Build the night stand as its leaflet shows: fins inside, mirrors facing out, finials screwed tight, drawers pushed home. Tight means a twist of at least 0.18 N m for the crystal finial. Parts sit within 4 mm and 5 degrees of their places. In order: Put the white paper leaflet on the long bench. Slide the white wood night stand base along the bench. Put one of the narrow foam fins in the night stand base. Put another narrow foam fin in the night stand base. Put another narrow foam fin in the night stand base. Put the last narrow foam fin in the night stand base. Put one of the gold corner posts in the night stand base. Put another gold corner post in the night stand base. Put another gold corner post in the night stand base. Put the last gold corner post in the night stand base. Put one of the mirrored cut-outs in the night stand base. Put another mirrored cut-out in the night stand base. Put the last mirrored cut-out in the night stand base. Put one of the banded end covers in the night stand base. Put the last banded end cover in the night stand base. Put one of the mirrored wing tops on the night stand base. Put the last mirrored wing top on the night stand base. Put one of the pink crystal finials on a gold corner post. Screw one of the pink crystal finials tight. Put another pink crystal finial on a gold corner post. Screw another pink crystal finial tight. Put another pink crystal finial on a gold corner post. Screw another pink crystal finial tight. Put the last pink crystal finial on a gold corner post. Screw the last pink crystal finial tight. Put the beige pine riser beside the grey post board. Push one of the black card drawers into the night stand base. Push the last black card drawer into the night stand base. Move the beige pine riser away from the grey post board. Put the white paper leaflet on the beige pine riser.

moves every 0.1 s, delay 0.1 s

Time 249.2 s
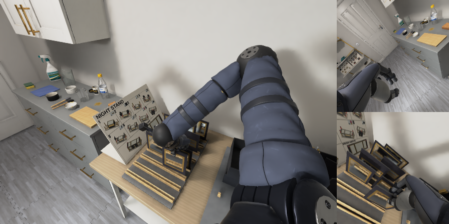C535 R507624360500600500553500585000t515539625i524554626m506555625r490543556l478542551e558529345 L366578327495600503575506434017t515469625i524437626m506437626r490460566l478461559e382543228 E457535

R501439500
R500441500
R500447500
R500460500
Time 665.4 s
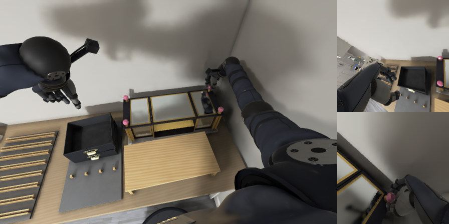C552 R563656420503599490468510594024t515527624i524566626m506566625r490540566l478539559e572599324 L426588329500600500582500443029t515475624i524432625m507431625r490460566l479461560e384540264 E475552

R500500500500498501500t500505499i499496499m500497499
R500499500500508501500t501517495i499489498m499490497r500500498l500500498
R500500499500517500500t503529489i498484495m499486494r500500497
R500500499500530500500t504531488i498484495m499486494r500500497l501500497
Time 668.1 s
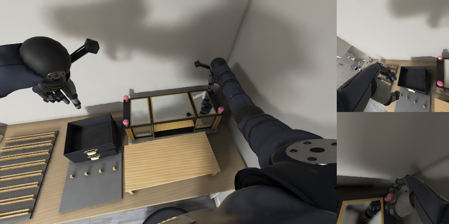C552 R562657420498599490524510597036t515522624i524572626m506573625r490541560l478540554e570602322 L426588329500600500582500443029t515475624i524432625m507431625r490460566l479461560e384540264 E475552

R501499500500455500500t500505500i500495500m500496500r500499505l501499505
R500499501500466500500t500511500m500488500r500500503
R500500500500478501500i499494500
R500500500500489501500t500501500i499494500m500495500
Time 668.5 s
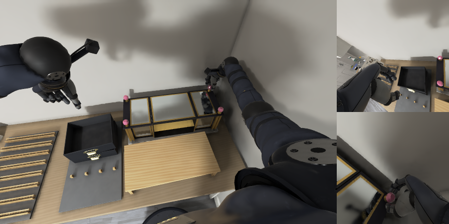C552 R562657420504599490468511594025t515527624i524567626m506565625r490540566l479539560e572597325 L426589329500600500582500443029t515475624i524432625m507431625r490460566l479461560e384540264 E475552

R501500500500498500500t500505499i499497499m500498499
R500500499500508500500t501517495i499493497m499492496r500500498l500500498
R501500499500517500500t501521493i499491497m499491496r500500497
R501500500500530500500t502519494r500500497l501500497
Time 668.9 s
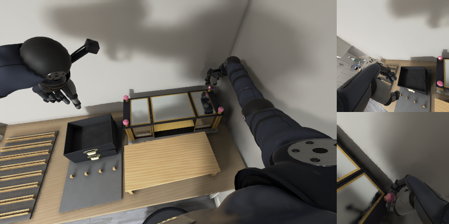C552 R563657420503599490470511595021t515529624i524565625m506564625r490540565l479539559e572599324 L426589329500600500582500443029t515475624i524432625m507431625r490460566l479461560e384540264 E475552

R500499500500540500500t502519494m500490496r500500497
R500500500500545500500r500500497l501501497
R500500500500546500500t502519494i498490497r500500497
R500499500500546500500t502522493i498489497m500489496r500500497l500500498
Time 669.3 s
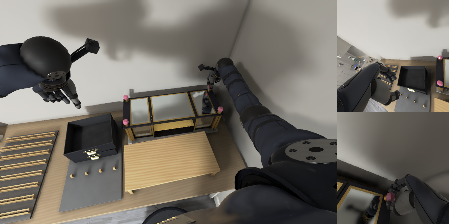C552 R563657420497599490527511596021t515529624i524565625m506564625r490540561l479540555e568602322 L426588329500600500582500443029t515475624i524432625m507431625r490460566l479461560e384540264 E475552

R500499500500544500500t502524491m500488495r500501497l500500498
R500499500500534499500i499488496l500500498
R499499500499523499500t503524492i499489497r500501498l500501498
R499499500499512500500t503523492
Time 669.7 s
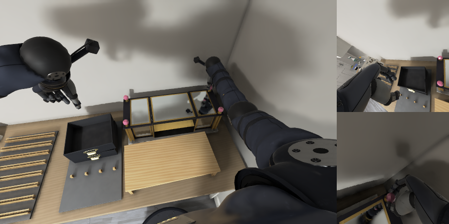C552 R563657420492599493571510569020t514529624i524564625m507564625r490541558l479540553e560600326 L426589329500600500582500443029t515475624i524432625m507431625r490460566l479461560e384540264 E475552

Ri498490497r499501499l500501499
Rt503519494i498492497m499491496r499501499l500501499
Rt503515496i499495498m499493497
Rt503514496r500501499l500501499
